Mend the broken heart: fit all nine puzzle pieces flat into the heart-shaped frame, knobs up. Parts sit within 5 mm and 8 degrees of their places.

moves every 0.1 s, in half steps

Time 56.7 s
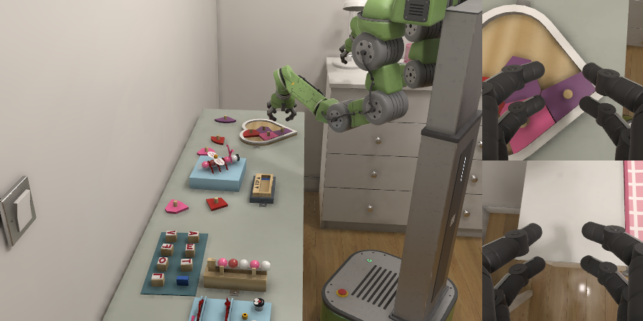C527 R629670841502577564600500497035t518474646i518526646m482526647r482474647e649658736 L541698744501581559600500498035t518526647i518475647m482474647r482526647e586662646

L442458426497516501500
L436474415497518501500
L433478411498518499500
L435478408498518499500
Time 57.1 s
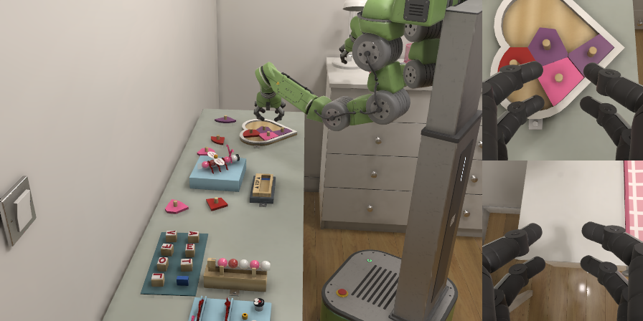C527 R629670841502577564600500497035t518474646i518526646m482526647r482474647e649658736 L527693726508581557599500485036t518526647i518474647m482474647r482526647e581659643

L437478409497516501500
L441478408497516501500
L442478407497518501500
L443478405497518501500
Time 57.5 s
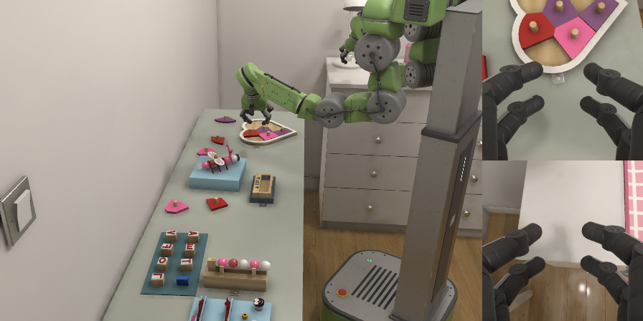C527 R629670841502577564600500497035t518474646i518526646m482526647r482474647e649658736 L515689708514582555596501473036t518526647i518474647m482474647r482526647e575655640

L446478404497518501500
L450480404498518499500
L451478402497516501500
Re499498502 L454478401496516500500e452472480
